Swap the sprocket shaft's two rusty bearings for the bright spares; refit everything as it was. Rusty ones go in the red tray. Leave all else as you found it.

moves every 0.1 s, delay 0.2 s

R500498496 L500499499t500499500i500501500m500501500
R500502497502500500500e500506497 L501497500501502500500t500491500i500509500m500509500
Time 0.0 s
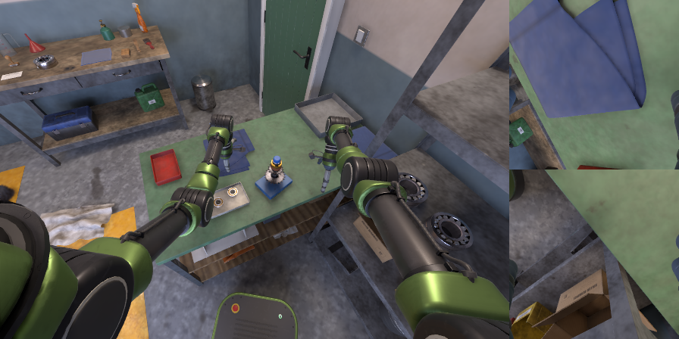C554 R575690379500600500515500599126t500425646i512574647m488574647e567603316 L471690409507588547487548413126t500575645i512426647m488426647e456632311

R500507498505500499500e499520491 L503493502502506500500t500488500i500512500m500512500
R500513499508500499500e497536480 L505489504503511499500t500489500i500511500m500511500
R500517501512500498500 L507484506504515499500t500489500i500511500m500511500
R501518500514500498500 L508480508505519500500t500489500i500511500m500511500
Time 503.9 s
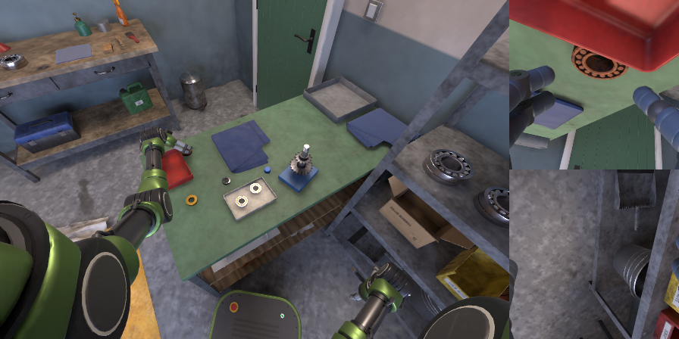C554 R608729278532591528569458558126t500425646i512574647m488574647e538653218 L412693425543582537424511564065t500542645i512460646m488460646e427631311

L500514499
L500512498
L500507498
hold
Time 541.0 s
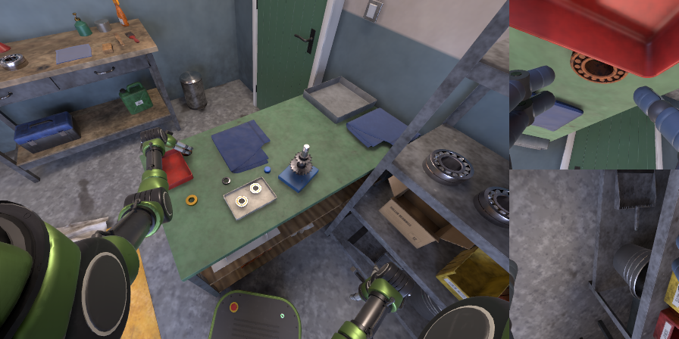C554 R608729278532591528569458558126t500425646i512574647m488574647e538653218 L412695425543582537424511564065t500542645i512460646m488460646e427631311

L500511499
L500507499
hold
hold
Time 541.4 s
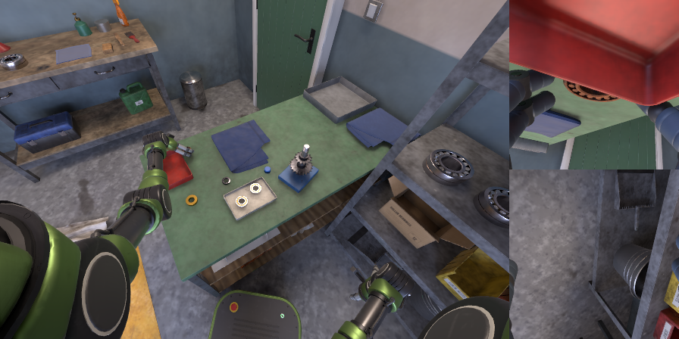C554 R608729278532591528569458558126t500425646i512574647m488574647e538653218 L412699425543582537424511564065t500542645i512460646m488460646e427629312

hold
L501491499
L501483499t500499500
L501477499
L501478498
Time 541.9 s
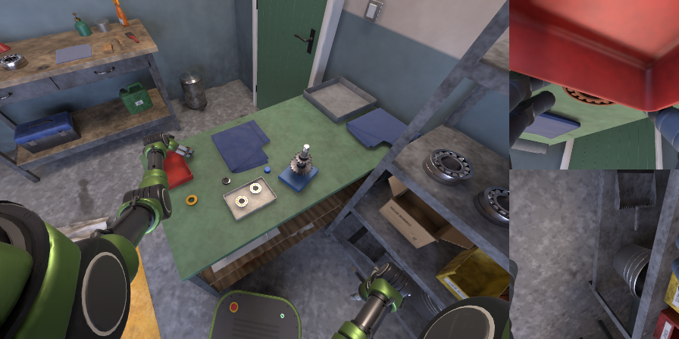C554 R608729278532591528569458558126t500425646i512574647m488574647e538653217 L412697425543582538424510564065t500542645i512460646m488460646e427630312

L501484498500500499500
hold
hold
hold
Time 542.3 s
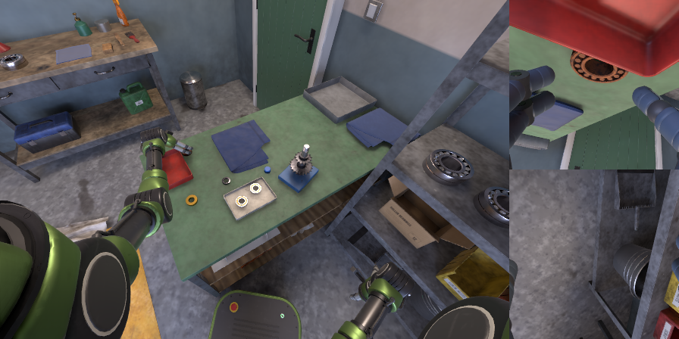C554 R608729278532591528569458558126t500425646i512574647m488574647e538653218 L412692425543582538424511564064t500541645i512460646m488460646e427631311

hold
L500505499
L500510499
L500515499
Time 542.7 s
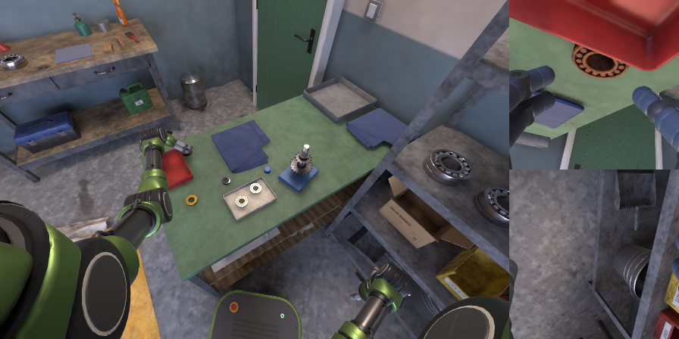C554 R608729278532591528569458558126t500425646i512574647m488574647e538653218 L412692425544582538424511564064t500541645i512460646m488460646e427631311

L500516499
L500514498
L500511498500499501500
L500506499
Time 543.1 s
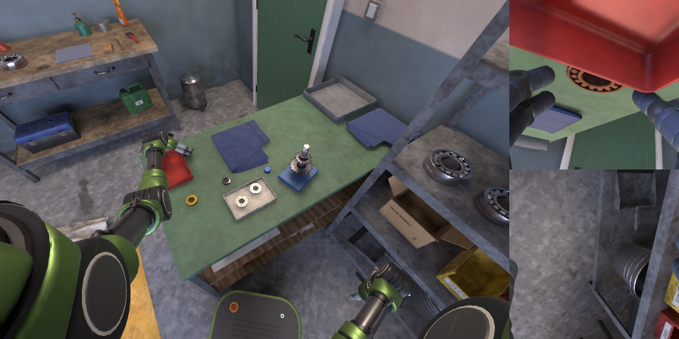C554 R608729278532591528569458558126t500425646i512574647m488574647e538653217 L412697425544582537424511564064t500541645i512460646m488460646e427630312

L501503499
L501500499500500500500
hold
Lt500501500
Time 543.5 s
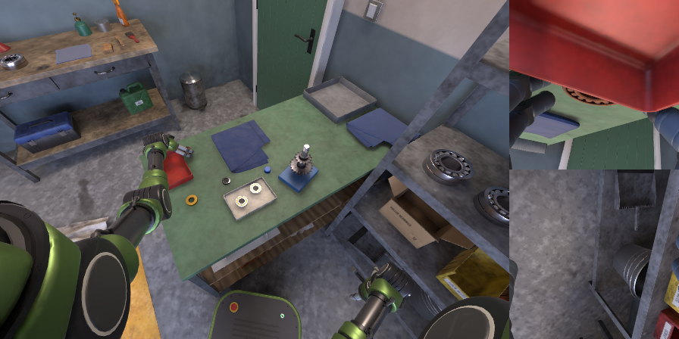C554 R608729278532591528569458558126t500425646i512574647m488574647e538653218 L412699425543582538424511564064t500541645i512460646m488460646e427630312

hold
L500495499
L500487499
L500480499
L501477499
L501481499
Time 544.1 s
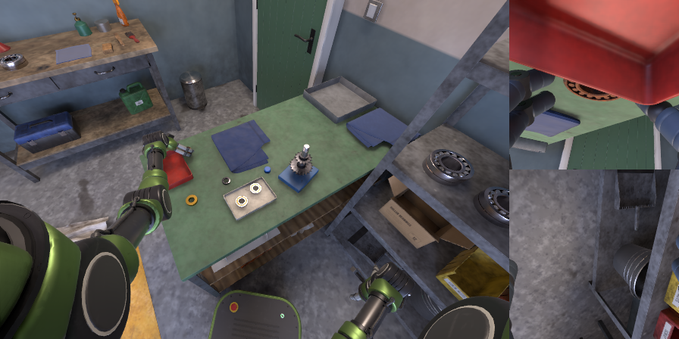C554 R608729278532591528569458558126t500425646i512574647m488574647e538653217 L412696425543582538424511564065t500542645i512460646m488460646e427630311

L501488499
hold
hold
hold
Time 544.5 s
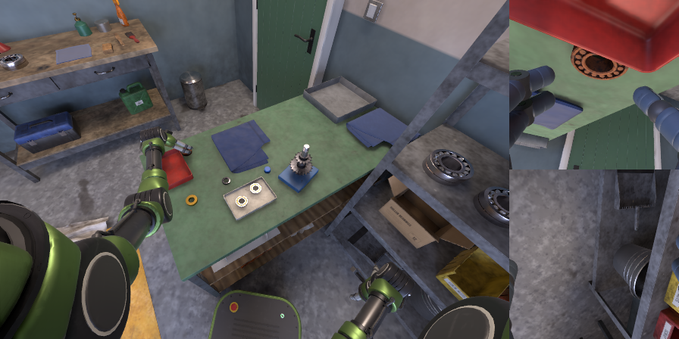C554 R608729278532591528569458558126t500425646i512574647m488574647e538653218 L412692425543582538424511564065t500542645i512460646m488460646e427631311

L500504499
L500510498
L500515498
L501516499
L501514499
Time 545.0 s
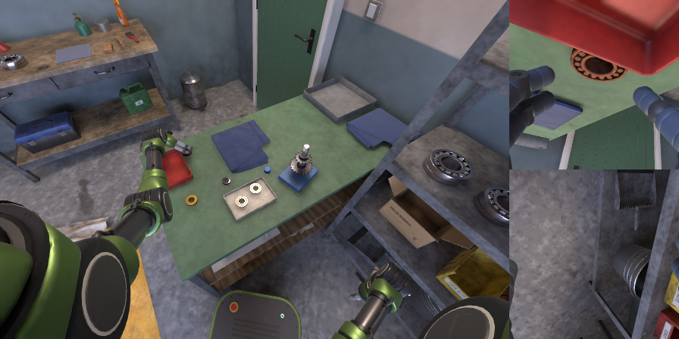C554 R608729278532591528569458558126t500425646i512574647m488574647e538653218 L412694425543582538424511564065t500542645i512460646m488460646e427631311

L501511499
hold
hold
hold
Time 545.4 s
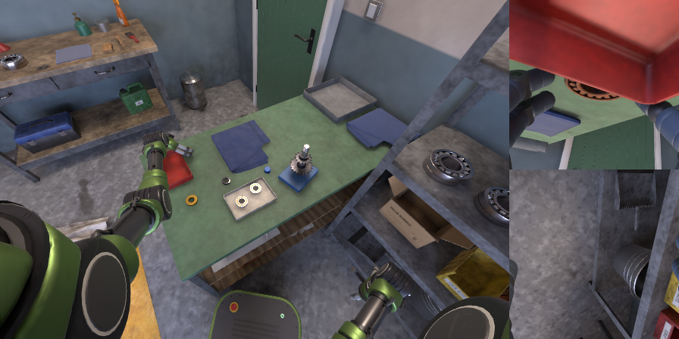C554 R608729278532591528569458558126t500425646i512574647m488574647e538653217 L412699425543582538424511564065t500542645i512460646m488460646e427630312

L500499499
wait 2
L500491499
L500484499
L501478499
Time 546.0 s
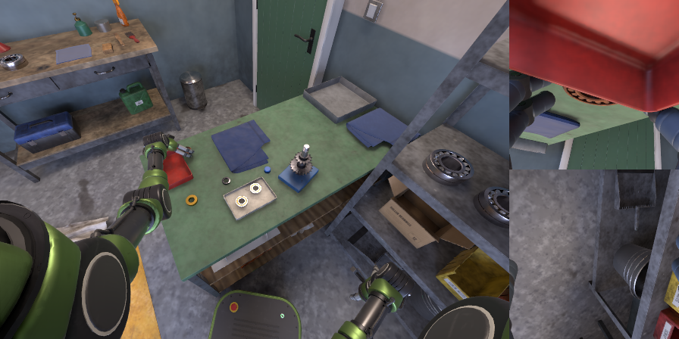C554 R608729278532591528569458558126t500425646i512574647m488574647e538653218 L412698425543582538424511564065t500542645i512460646m488460646e427630312

L501478498
L501484498
hold
hold
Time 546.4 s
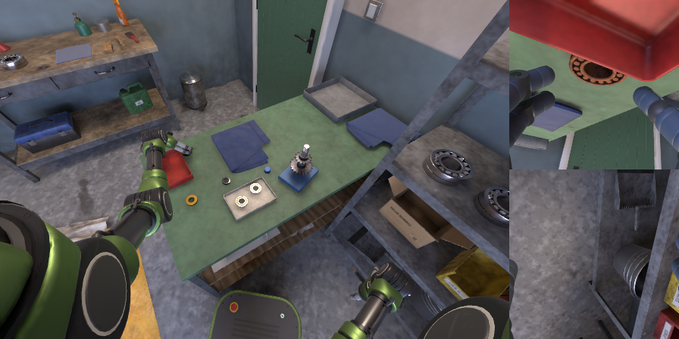C554 R608729278532591528569458558126t500425646i512574647m488574647e538653218 L412692425543582538424511564065t500542645i512460646m488460646e427631311

hold
hold
L500504499
L501510499
L501515499
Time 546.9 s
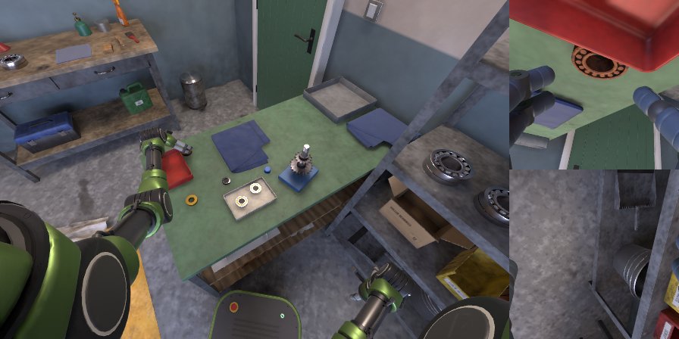C554 R608729278532591528569458558126t500425646i512574647m488574647e538653218 L412692425543582538424511564065t500542645i512460646m488460646e427631311

L501516499
L500514499
L500511499
hold
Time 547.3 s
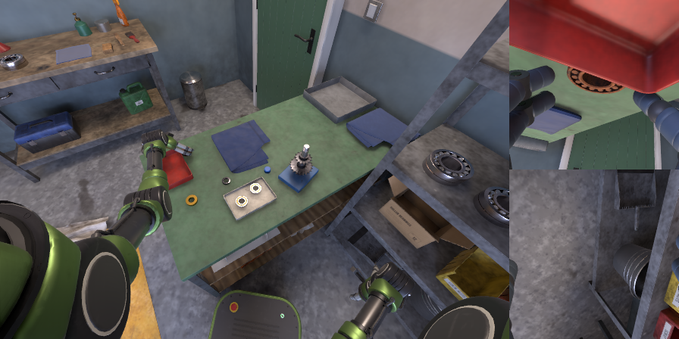C554 R608729278532591528569458558126t500425646i512574647m488574647e538653218 L412698425543582538424511564065t500542645i512460646m488460646e427630312

hold
hold
hold
L501491499
L501484499
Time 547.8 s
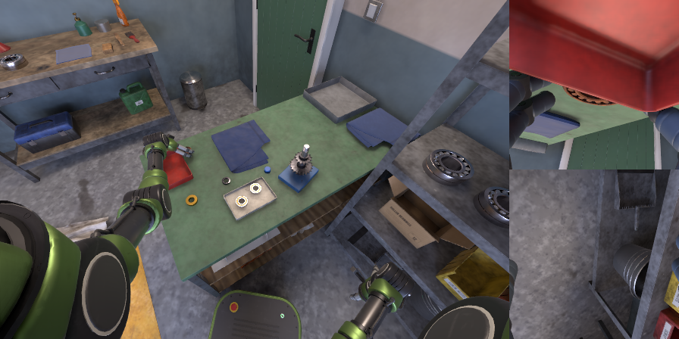C554 R608729278532591528569458558126t500425646i512574647m488574647e538653218 L412699425543582538424511564065t500542645i512460646m488460646e427629312

L501478499
L501479499
L501484499
hold
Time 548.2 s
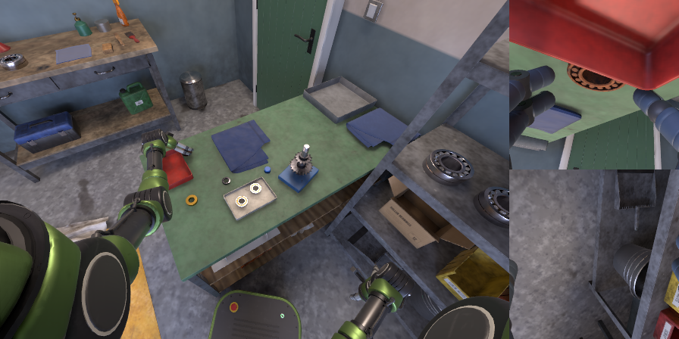C554 R608729278532591528569458558126t500425646i512574647m488574647e538653218 L412693425543582538424511564065t500542645i512460646m488460646e427631311

L500496499
hold
hold
L500505499
L501510499
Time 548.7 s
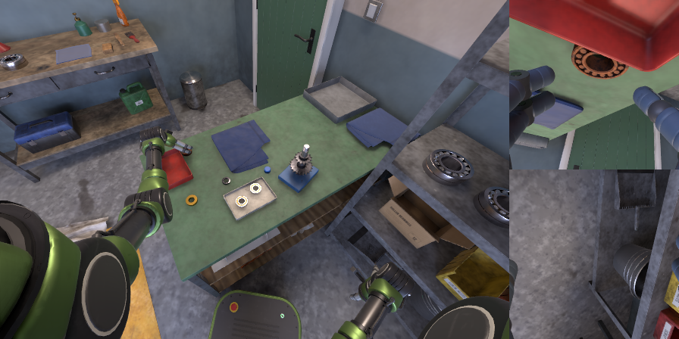C554 R608729278532591528569458558126t500425646i512574647m488574647e538653218 L412692425543582538424511564065t500542645i512460646m488460646e427631311

L501515499
L501515499
L500514498
L500511498
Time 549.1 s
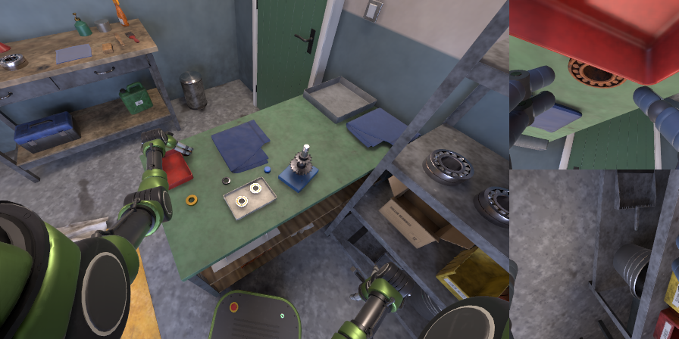C554 R608729278532591528569458558126t500425646i512574647m488574647e538653218 L412696425543582538424511564065t500542645i512460646m488460646e427630312

L500507498
hold
hold
hold
